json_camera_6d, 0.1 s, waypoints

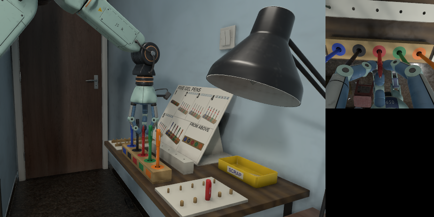R -65 72 835, -3 99 13, -2 13 -99, 15, tips 0 -16 146, 14 7 147, -13 8 146. Base. Camera 309, 2 -99 -13
{"arm": {"position": [-0.065, 0.072, 0.835], "rotation": [0.999, 0.035, -0.015, -0.020, 0.134, -0.991], "gripper": 0.015, "thumb": [0.000, -0.016, 0.146], "index": [0.014, 0.007, 0.147], "middle": [-0.013, 0.008, 0.146]}, "base": [0.000, 0.000, 0.000]}

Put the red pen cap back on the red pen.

{"arm": {"position": [-0.064, 0.048, 0.831], "rotation": [0.999, 0.035, -0.015, -0.019, 0.134, -0.991], "gripper": 0.025, "thumb": [0.000, -0.021, 0.146], "index": [0.018, 0.010, 0.147], "middle": [-0.018, 0.011, 0.146]}, "base": [0.000, 0.000, 0.000]}
